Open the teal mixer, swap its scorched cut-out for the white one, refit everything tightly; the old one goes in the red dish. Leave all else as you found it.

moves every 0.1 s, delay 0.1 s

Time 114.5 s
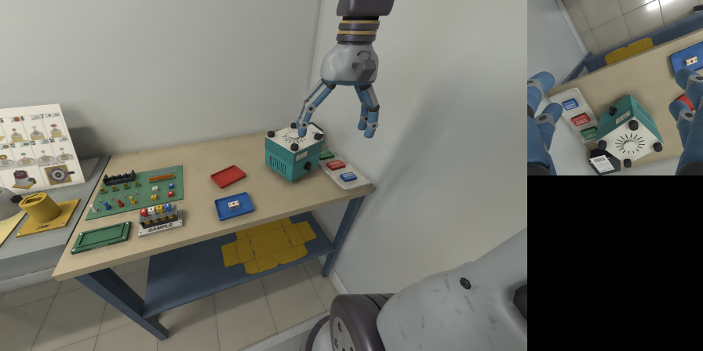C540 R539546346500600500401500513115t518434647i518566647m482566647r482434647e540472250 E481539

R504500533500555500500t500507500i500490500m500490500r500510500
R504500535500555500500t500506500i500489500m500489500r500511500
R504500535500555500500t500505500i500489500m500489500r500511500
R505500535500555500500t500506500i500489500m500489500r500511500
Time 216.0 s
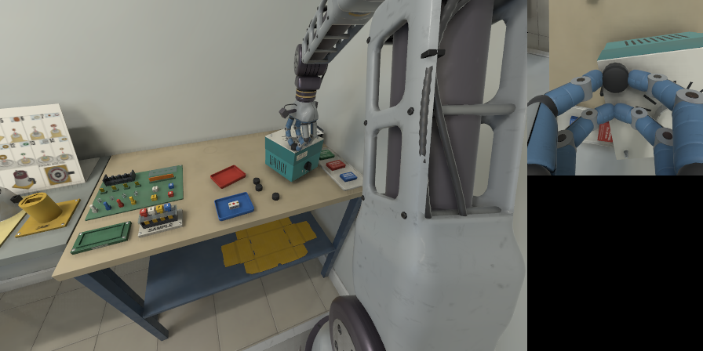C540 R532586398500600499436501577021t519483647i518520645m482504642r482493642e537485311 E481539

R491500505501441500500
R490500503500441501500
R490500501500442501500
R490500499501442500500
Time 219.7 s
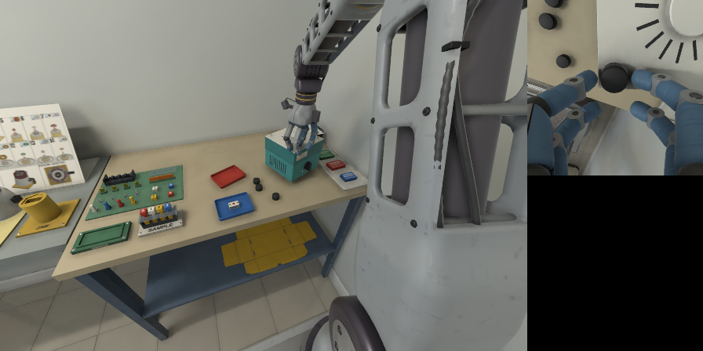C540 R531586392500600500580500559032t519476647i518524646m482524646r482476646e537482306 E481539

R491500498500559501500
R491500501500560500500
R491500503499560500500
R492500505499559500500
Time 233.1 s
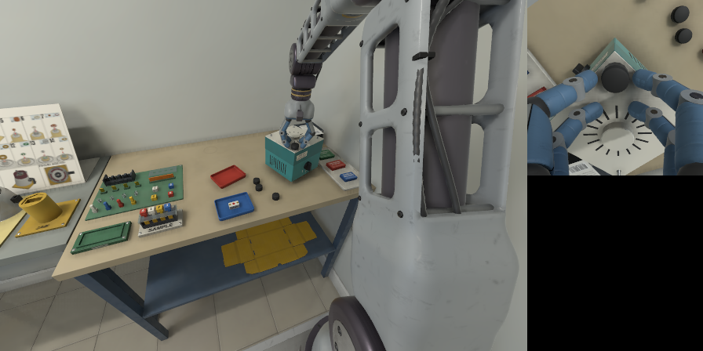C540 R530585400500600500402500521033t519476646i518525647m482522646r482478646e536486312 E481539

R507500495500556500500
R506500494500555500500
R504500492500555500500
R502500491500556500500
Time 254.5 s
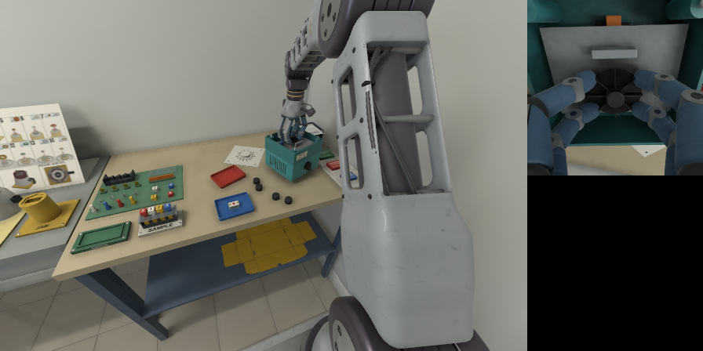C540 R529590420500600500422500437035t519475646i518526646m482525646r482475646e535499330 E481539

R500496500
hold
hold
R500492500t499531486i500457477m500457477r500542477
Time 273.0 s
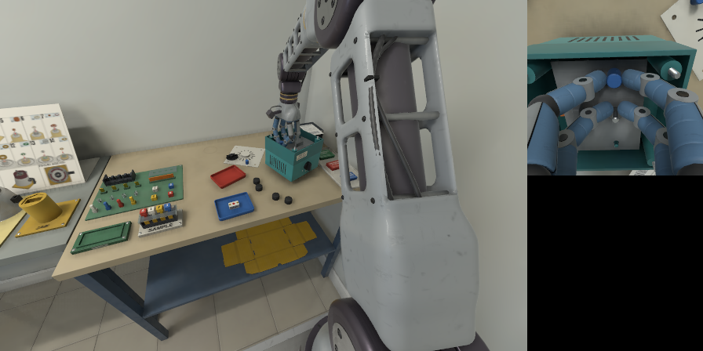C540 R522593415500600500437500578013t518485647i518514647m482509647r482491647e532496326 E481539

Rt500507497i500488495m500490495r500510495
Rt500522489i500468482m500471481r500529481
Rt500533479i500454466m500457463r500542464
Rt500535476i500452461m500455459r500544459
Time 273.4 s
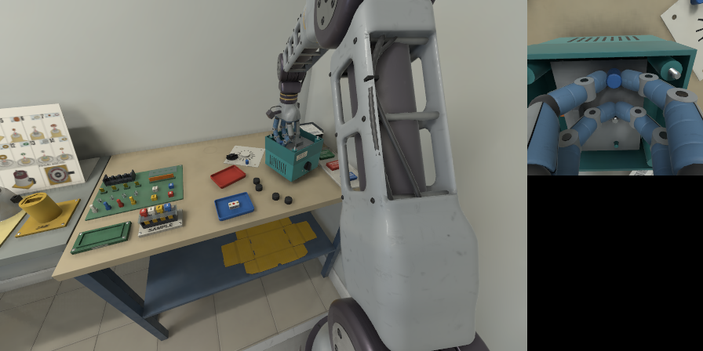C540 R522593415500600500437500578008t518487645i518512646m482505645r482495645e532496326 E481539

Rt500533479i500455465m500458463r500542464
Rt500529482i500458470m500461469r500538470
Rt500526486i500462475m500465474r500534475
Rt500520490i500469483m500472482r500527483
Rt500516493i500475487m500478487r500522488
Rt500518491i500472485m500475484r500524485
Rt500517493i500475487m500477487r500522487
Rt501519491i500472485m500475484r500525485
Rt500516493i500476488m500478488r500521488
R500499499t500505498i500492497m500492497r500508497
R500498499t499500500i500501500m500501500r500499500
Rt500499500
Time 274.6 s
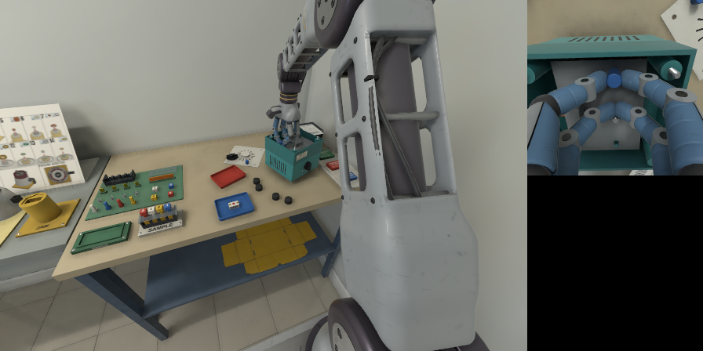C540 R522592415500600500437500578010t518487646i518513647m482506646r482494646e532496326 E481539

Rm500500499
Rt500499499i500500499m500500499r500500499
Rt500497499i500502499m500502499r500498499
Rt500495500i500504499m500506500r500493500
Ri500504500m500510501r500490501
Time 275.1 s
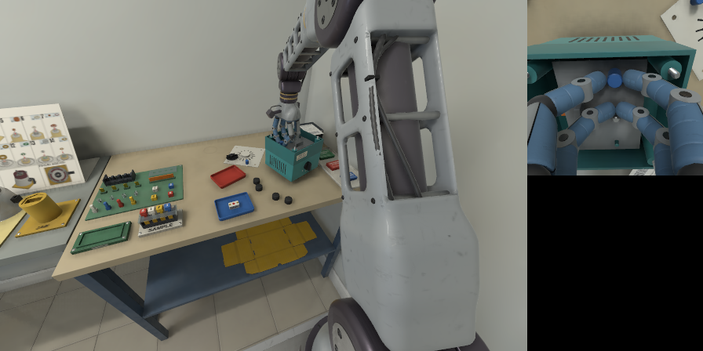C540 R522592415500600500437500578016t518483645i518516646m482508645r482492645e532496326 E481539

Ri500502501
Rt501500501m500506501
Rm500499501r500501501
Rt500504500i500496500m500496500r500504500
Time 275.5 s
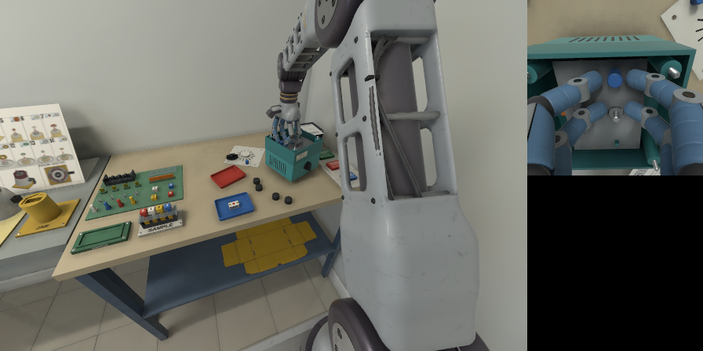C540 R522592415500600500437500578022t518480646i518519647m482517646r482483646e532496326 E481539

R500501500t500505500i500494500m500495500
Rt500505500m500494500r500505500
Rt500505500i500494500m500495500r500504500
Rt500505500i500499500m500495500r500504500
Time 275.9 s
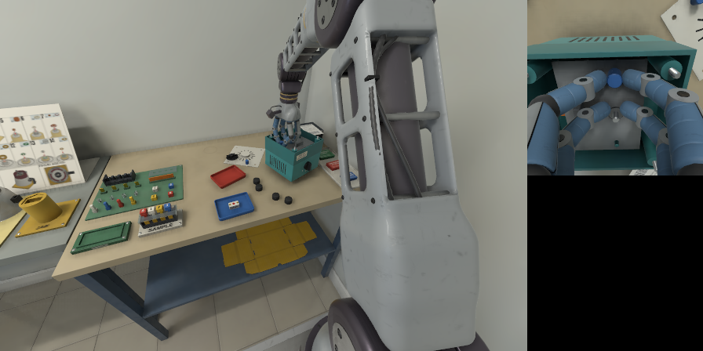C540 R522592415500600500437500578013t518485647i518514647m482512647r482488646e532496326 E481539

Rt500499500m500494500r500505500
Rt500499499m500495500r500505500
Ri500499499r500505500
Rt500510497i500487495m500490495r500510496
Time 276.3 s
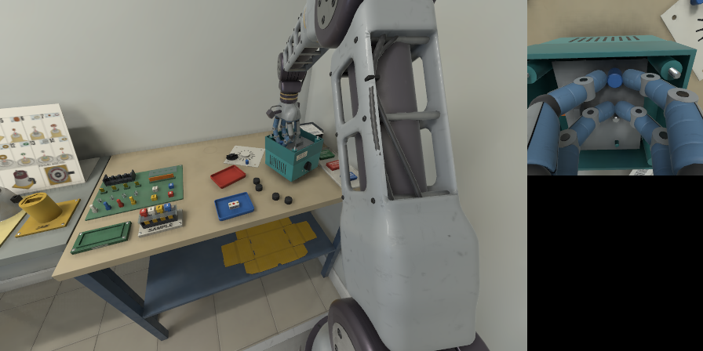C540 R522592415500600500437500578013t518485647i518515647m482506647r482492647e532496326 E481539

Rt500524489i500467482m500470480r500529481
Rt500535478i500453465m500456462r500542463
Rt500537475i500450459m500454458r500545459
hold
Rr500543461
R499499500t500533477i500453463m500457462r500541464
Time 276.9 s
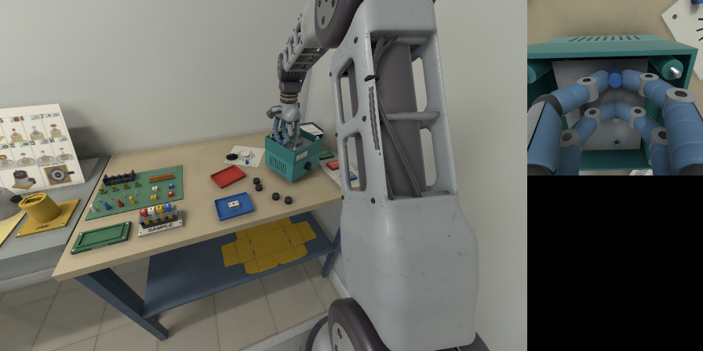C540 R522592415500600500437500578007t518489646i518512646m482504645r482495645e532496326 E481539

Rt500528483i500459472m500462471r500536473
Rt500531481i500456468m500459467r500539469
Rt500534477i500452462m500456461r500542463
Rt500536476i500451460m500455459r500544461
hold
R499499500499500501500
R499500501497500504500
R500500501495500506500
R500500501494500507500
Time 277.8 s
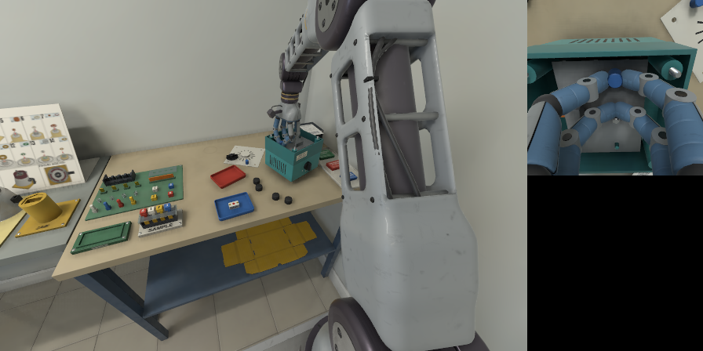C540 R522593415497600497437500578007t518489646i518512646m482504645r482495645e533497327 E481539

R500500501494500507500
R500500501495500506500
R500501501496500505500
R500502500497500504500
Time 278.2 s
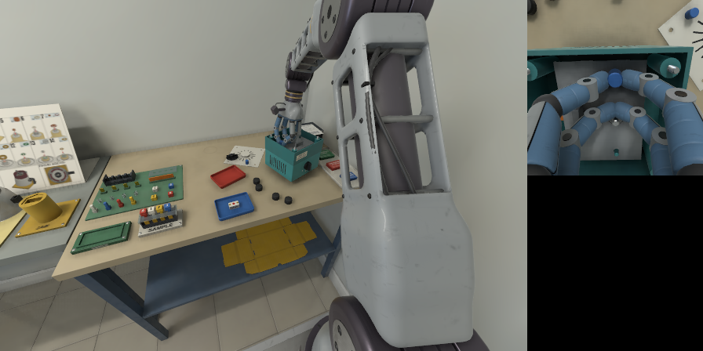C540 R522593415488599490437500577007t518489646i518512646m482504645r482495645e535500331 E481539

hold
R499502500
hold
R499502499500500500500t501534478i499453464m500457464r500542465
R499500499502500497500t501530481i499457469m500461469r500538470
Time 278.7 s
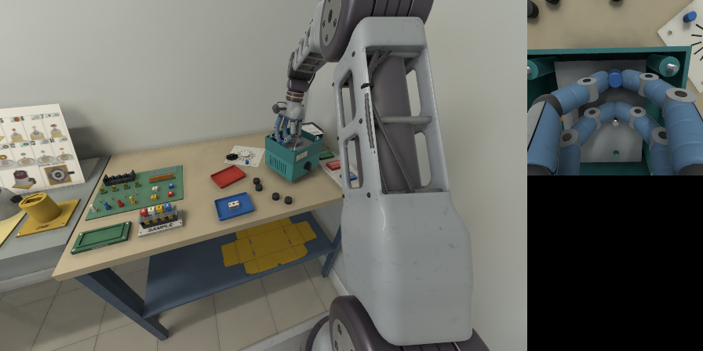C540 R523593415486598489437500577007t518489646i518512646m482504645r482495645e536501332 E481539

R498498499505500494500t501528484i499460473m500463473r500535474
R498495499507500492500t500526485i499462475m500465475r500533476
R498493499506500492500t500525486i499464477m500467477r500532478
R499488499504500494500t500524487i499465479m500468478r500530480
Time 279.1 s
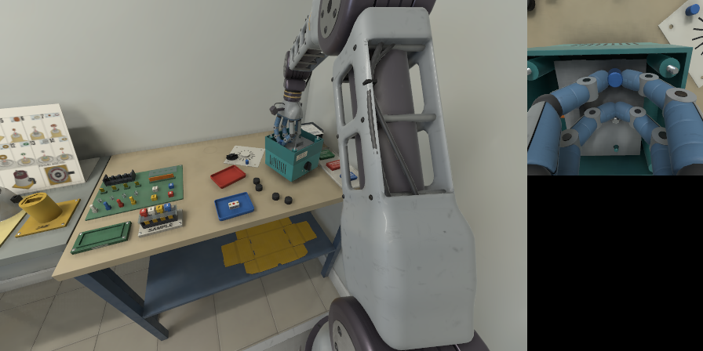C540 R522592415494600495437500577008t518488646i518512646m482504645r482495645e534498329 E481539

R500484499503500496500t500521489i499468482m500471482r500527483
R500481499t500515493i499477489m500479489r500519490
R499481499501502499500t500510496i499484493m500486493r500512494
R498487492500512500500i499483493
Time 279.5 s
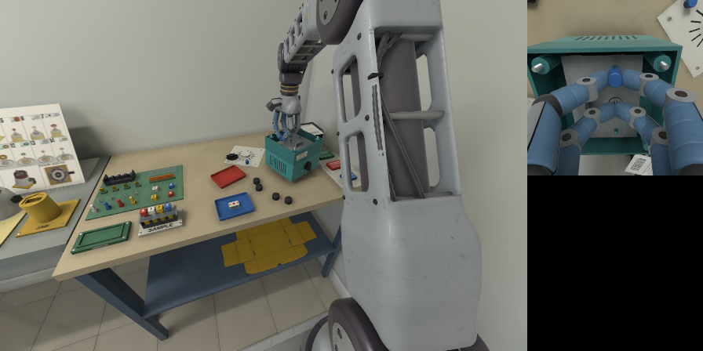C540 R522585415500600500437500577008t518488646i518513647m482505646r482495645e532494325 E481539

R496493481500524500500i499483493m500486493
R493497465500537500500i499484493
R489499452500547500500t500512495i499482492m500485492r500515493
R488500445499552500500t500515494i499479490m500482490r500518491
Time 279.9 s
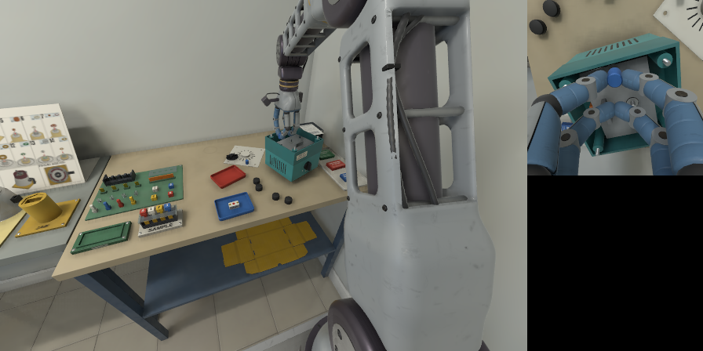C540 R520581407500600500466500594009t518487647i518513647m482505646r482494646e532489317 E481539

R488502443499553500500t500517492i499476488m500479488r500521489
R488509443500553500500t500519491i499473486m500476486r500523487
R488519444500552500500t500521489i499470483m500473483r500526484
R489532448499549500500t500523488i499467481m500471481r500528482
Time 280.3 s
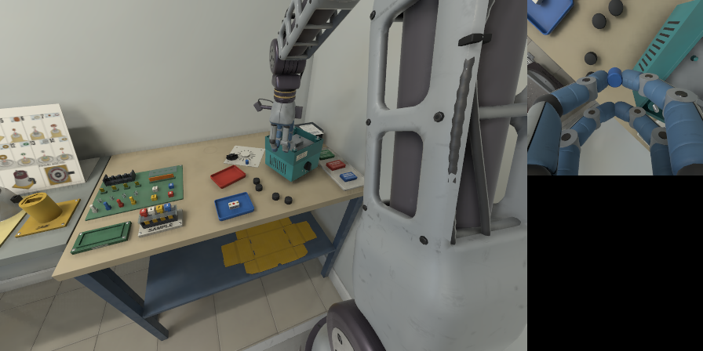C540 R515583383500600500541500591009t518488646i518513647m482504646r482494646e532479298 E481539

R490542453499545500500i499468481
R491549460500538500500t500522488i499468481
R493551468500530500500i499468481
R496549480500518501500
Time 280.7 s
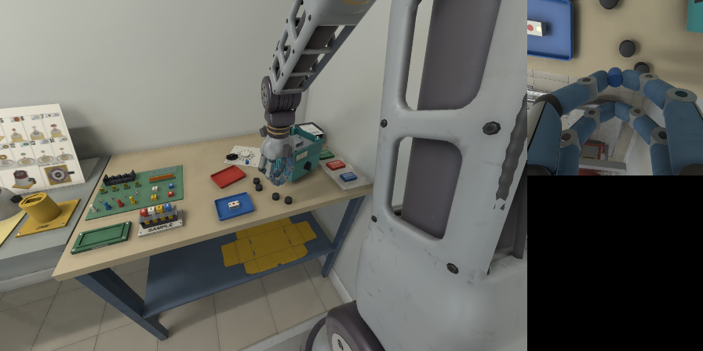C540 R510600362500600500588500547008t518488646i518513646m482504646r482494645e530477291 E481539

R498543491
R499534498500501500500i499468482
R500526500t500519490i499471485m500474484r500525485
R500517500t500513494i499480491m500483491r500516492
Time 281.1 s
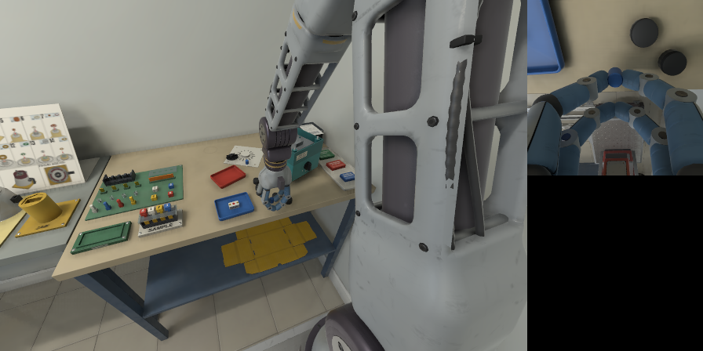C540 R509619357500600500595500532008t518488646i518513646m482504646r482494645e526481301 E481539

R500510500t500510496i499484494m500487494r500512495
R500504500i499484493r500512494
Ri499484493m500487493
Rt500513494i499481491m500483491r500516492
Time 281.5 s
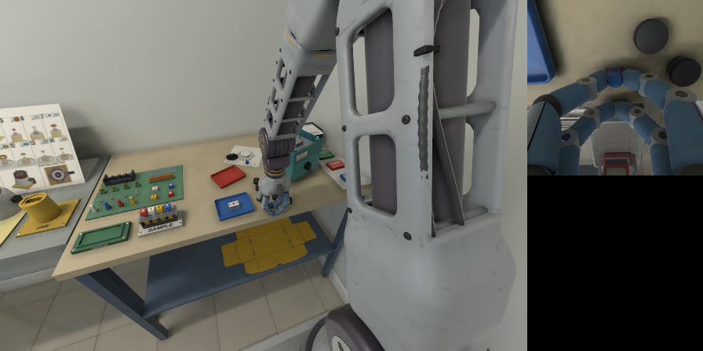C540 R509624357500600500595500532009t518488646i518513647m482505646r482494646e525483305 E481539

Rt500511495i499484493m500486493r500513494
Rt500509496i499487495m500489494r500511495
Rt500503499i500495499m500496499r500504499
Rt500499500i500501500m500501500r500499500
hold
Ri500501500
Rt500499500m500501500r500499500
Rt500497500i500503500m500503500r500497500
Rt500493500i500507500m500508500r500491500
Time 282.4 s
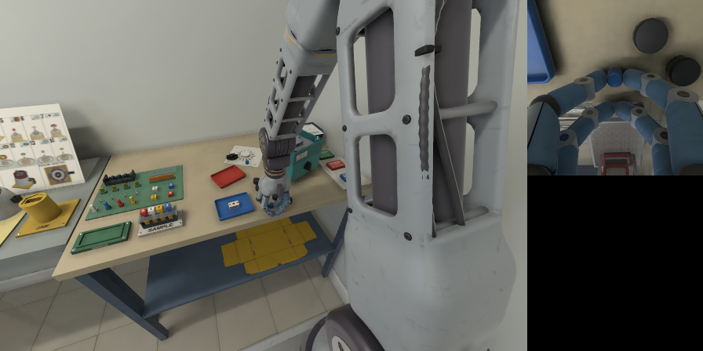C540 R509624357500600500595500532014t518485647i518515647m482507647r482491646e525483305 E481539

Rt500493500i500507499m500512500r500490500
Rt500497500i500503499r500492500
R500497500t500502499i500498499m500505500r500497500
R500488500t500503500i500497500
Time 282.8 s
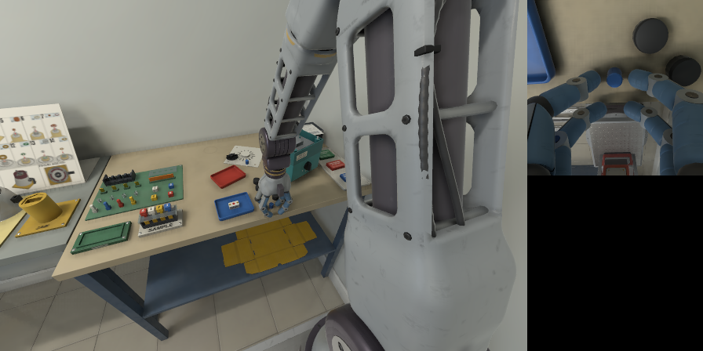C540 R509624357500600500595500532026t518479647i518521646m482518646r482482646e525483305 E481539

R500476500
R500461500t500501500
R501449501500497500500
R502444504499489500500
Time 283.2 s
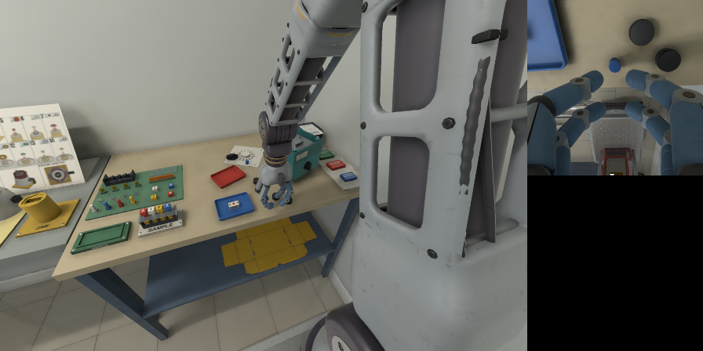C540 R509611357500600500595500533020t518482647i518518646m482518646r482482646e528479297 E481539

R505445511499478500500
R510448524500465500500
R516456537500454500500
R521472546500449500500
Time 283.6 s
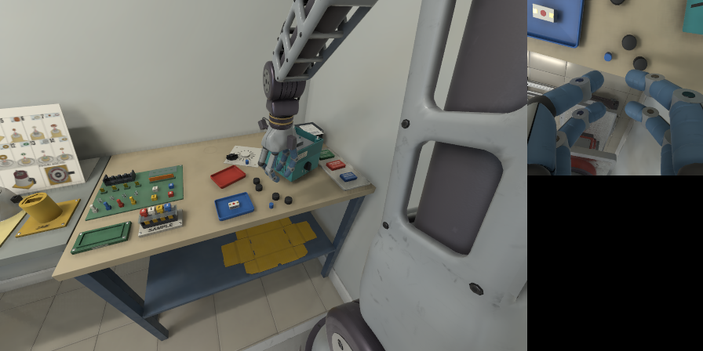C540 R512587364500600500574500567020t518482646i518518646m482518646r482482646e532475285 E481539

R524486551500448500500
R525495553500447500500
R525500553500447500500
R525501552501447500500
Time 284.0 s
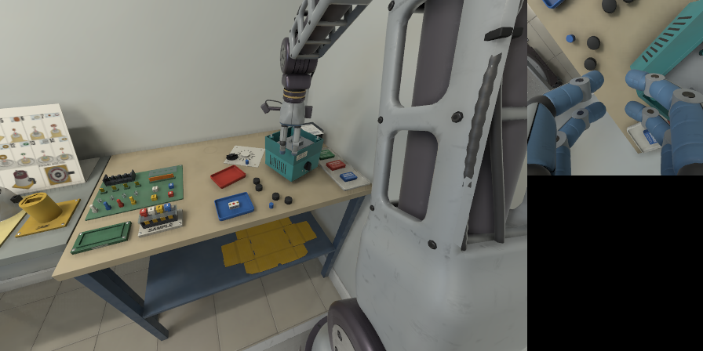C540 R523581386499600499506501600020t518482646i518518646m482518646r482482646e534479297 E481539

R524501551501451500500
R522500547501459499500
R518501539501470499500
R512501526501485500500
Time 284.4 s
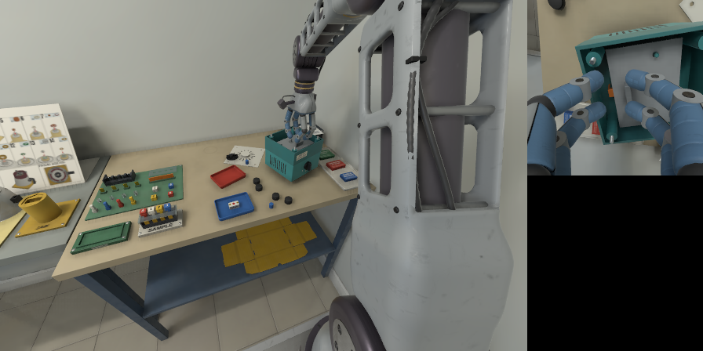C540 R534582408500600500440500580020t518482646i518518646m482518646r482482646e537489318 E481539

R506502514
R502501506
hold
R500499500500500500500
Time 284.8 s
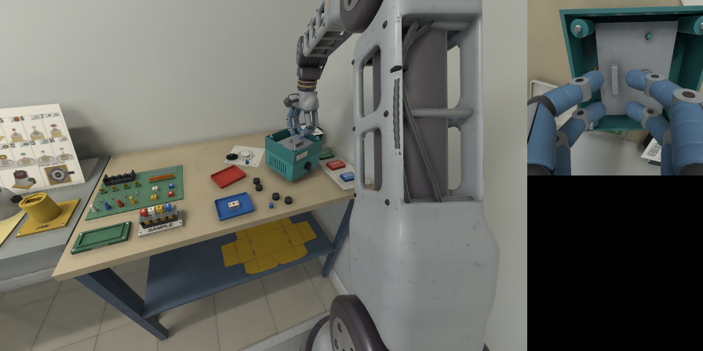C540 R535582412500600500437500578020t518482646i518518646m482518646r482482646e538492321 E481539

hold
hold
R500508500
R500516500
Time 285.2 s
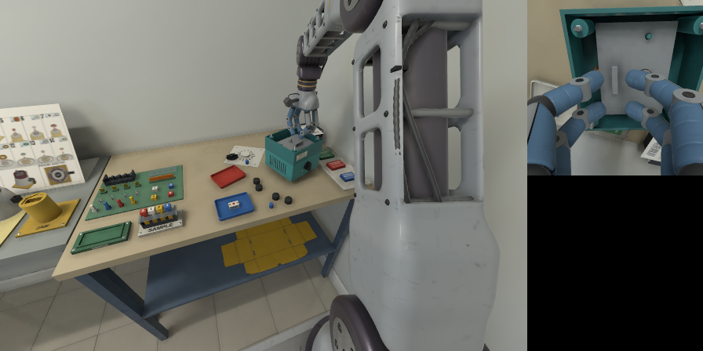C540 R535582412500600500437500578020t518482646i518518646m482518646r482482646e538492321 E481539

R500520500
R500519499
R500515500
R500509500
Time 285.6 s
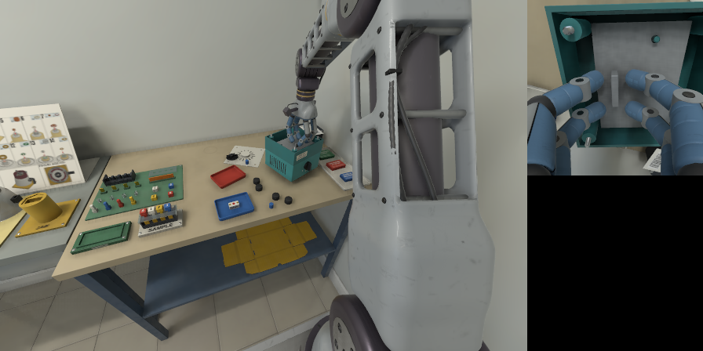C540 R535590412500600500437500578020t518482646i518518646m482518646r482482646e538493323 E481539

R500504500
hold
R500500500
hold
Rt500501500i500499500m500499500
Rt500504500i500495500m500495500r500504500
R500501500t500504500
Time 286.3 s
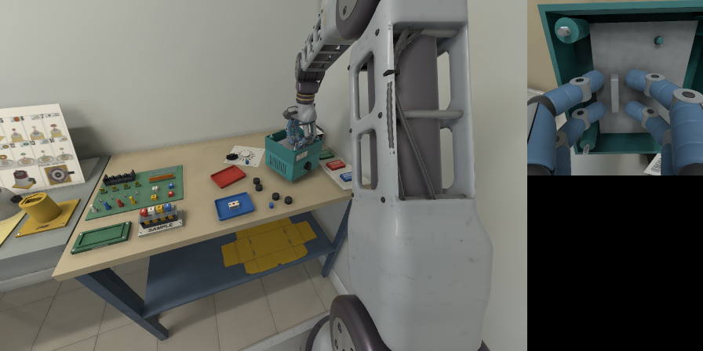C540 R535592412500600500437500578020t518482646i518518646m482518646r482482646e538494324 E481539

Rt500504500i500495500m500495500r500504500
Rt500504500i500495500m500495500r500504500
Rt500504500i500495500m500495500r500504500
Rt500504500i500495500m500495500r500504500
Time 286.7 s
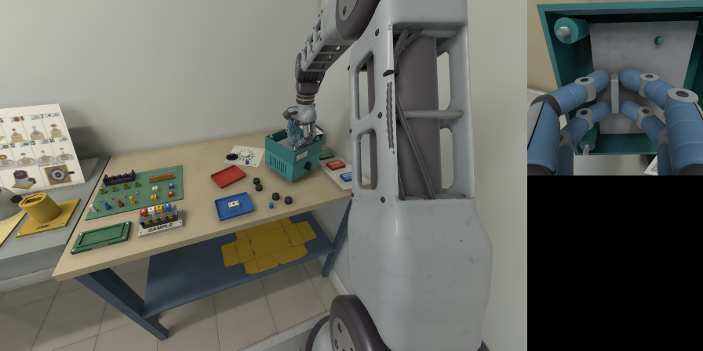C540 R535592412500600500437500578009t518487646i518512647m482512647r482486646e538494324 E481539

Rt500500501i500498500m500495500r500504500
Rt500504499i500494498m500494498r500504499
Rt500512494i500482491m500483491r500516492
R501501500500500499500t500520489i500472483m500472483r500527484
Rt500522488i500470481m500469481r500530482
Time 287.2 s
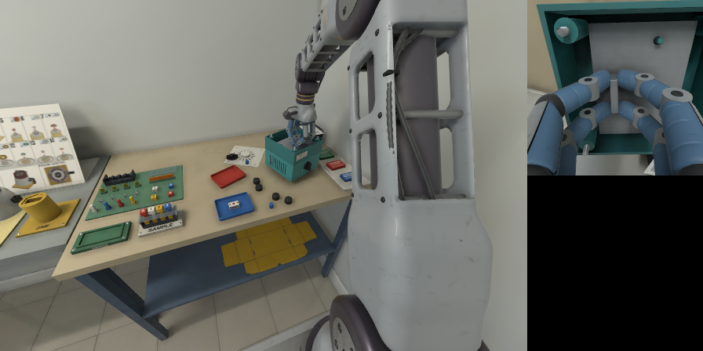C540 R535592412500600500437500578002t518490646i518509646m482509646r482490646e538494324 E481539

R500500500m500470481
R500499500
R500496500
R500491500
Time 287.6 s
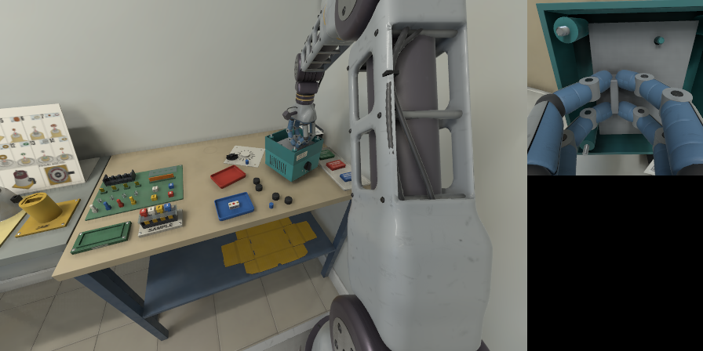C540 R535592412500600500437500578001t518491646i518508646m482508646r482490645e538494324 E481539

R500483500
R500477500
R500476500
R501479499
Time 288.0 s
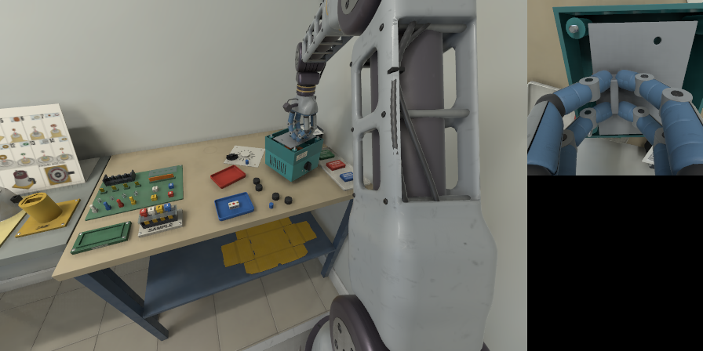C540 R535585412500600500437500578001t518491646i518508646m482508646r482490645e538492322 E481539

R505487490500501500500
R511495479500503500500
R520499464500507500500
R527500452500510500500
